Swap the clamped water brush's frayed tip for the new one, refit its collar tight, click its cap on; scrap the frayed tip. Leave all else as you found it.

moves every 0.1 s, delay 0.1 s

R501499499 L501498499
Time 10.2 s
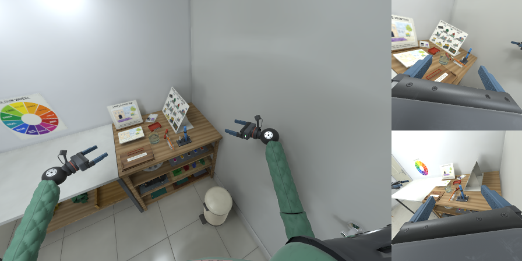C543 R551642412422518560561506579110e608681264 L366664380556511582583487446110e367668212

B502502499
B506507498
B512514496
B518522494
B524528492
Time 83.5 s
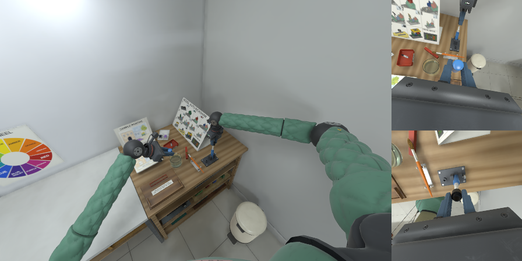C543 R531690417500600500576500565024e632602348 L468661375565562543555500416021e383674244

hold
hold
hold
hold
hold
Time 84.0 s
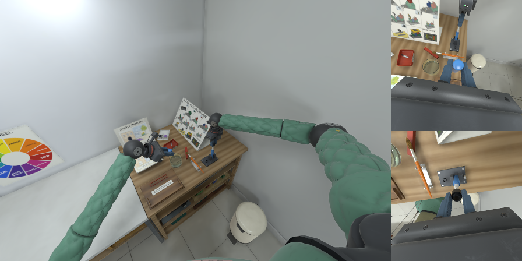C543 R531692417500600500576500565024e632603348 L468661375565562543555500416021e382674244

hold
hold
hold
R499504499
R499510499
R498518499
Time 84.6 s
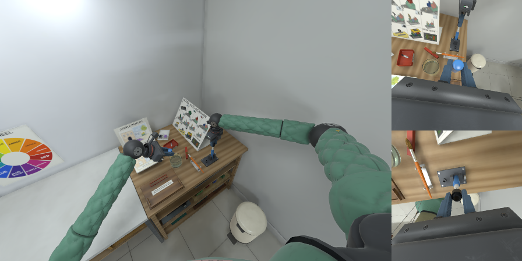C543 R531693417500600500576500565024e631603348 L468661375565562543555500416021e383674244

R499520500500500500500
R499518499e489508504
R500513499
R499509499
R499508498
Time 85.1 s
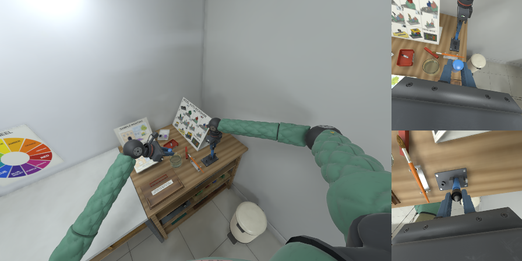C543 R531701418500600500576500565024e629606348 L468661375565562543555500416021e383674244

R499509498
hold
hold
hold
hold
hold
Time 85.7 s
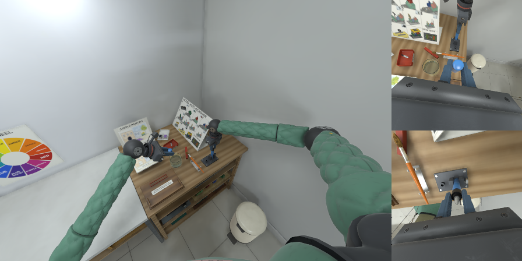C543 R530704417500600500576500565024e628607348 L468661375565562543555500416021e383674244

hold
R500499499500516500500
R499499499500534500500
R499499499500548500500
R499499499500555500500
R499499499500557500500e494512497
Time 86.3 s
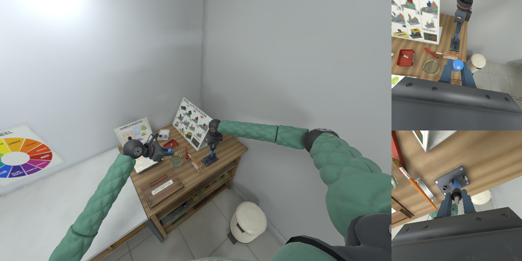C543 R530704417500600500595500530024e628610347 L468661375565562543555500416021e383674244

R499499499500560500500
R499499499500560500500
R499499499500560500500
R499499499500559500500
R499499499500558500500
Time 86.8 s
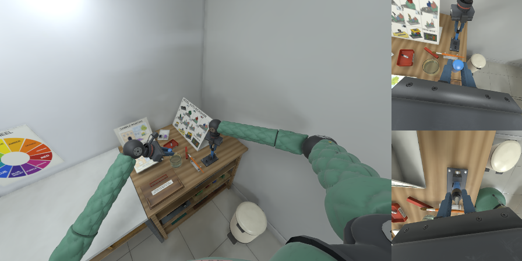C543 R530704417500600500575500434024e628616343 L468661375565562543555500416021e383674244

R499499499500558500500e491515496
R499499499500559500500
R499499499500559500500
R499499499500559500500
R499499499500559500500
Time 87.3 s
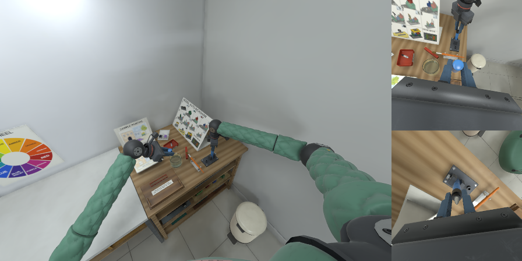C543 R531704417500600500482500402024e627624339 L468661375565562543555500416021e383674244

R499499499500558500500e489517495
R499499499500558501500
R499499499500560501500
R499499499500558500500
R499499499500560501500e486520493
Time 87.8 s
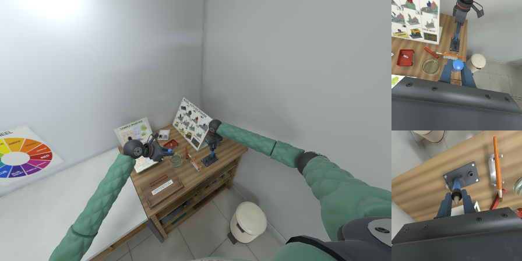C543 R531704417500600500407500464024e625632334 L468661375565562543555500416021e383674244

R499499500500559501500
R499499500500560500500
R499499499500559500500
R499499499501560500500
R499499499501559500500e481521490
